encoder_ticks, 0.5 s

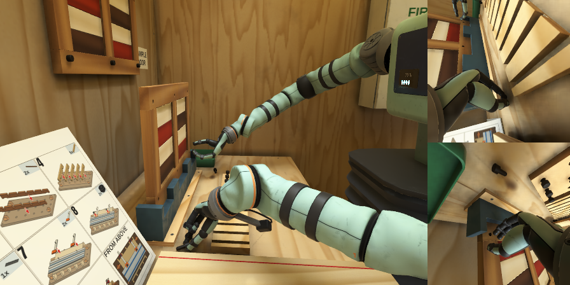R joints 40 65 -63 83 29 6 -95, 599 -321 105, 99 10 7, -1 67 -74, 20, tips 13 23 104, 18 55 105, 4 56 105. L joints 30 22 -36 86 33 -54 -16, 551 101 13, 51 25 -82, -45 89 0, 3, tips 13 -27 105, 14 -49 106, 5 -37 58. Torso joints 316. Base. Camera 451 593 353, 9 -97 -24, -100 -9 -1
2500,2783,1332,2994,2383,2121,972,20,13,23,104,18,55,105,4,56,105,2388,2295,1639,3021,2423,1435,1866,3,13,-27,105,14,-49,106,5,-37,58,316,0,0,2048

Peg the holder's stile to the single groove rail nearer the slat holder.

2480,2787,1352,3011,2382,2112,967,20,13,24,105,18,55,105,4,56,105,2388,2295,1639,3021,2423,1435,1866,0,13,-32,103,14,-44,105,5,-37,57,316,0,0,2048
